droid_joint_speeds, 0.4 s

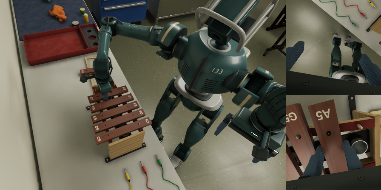R joints 78 70 -77 114 -94 94 68, 403 -326 216, 1 -1 -100, -41 -91 1, 37. L joints 152 41 -122 89 -47 105 -140, 401 249 523, 0 0 -100, 0 -100 0, 110. Torso joints 434. Base. Camera 776 146 1029, -50 -32 -80, -65 76 10

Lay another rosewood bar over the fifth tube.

[-0.04, 0.00, -0.02, 0.00, -0.03, -0.04, 0.00, 0.53, 0.00, 0.00, 0.00, 0.00, 0.00, 0.00, 0.00, 0.00, 0.000, 0.000, 0.000, 0.000]
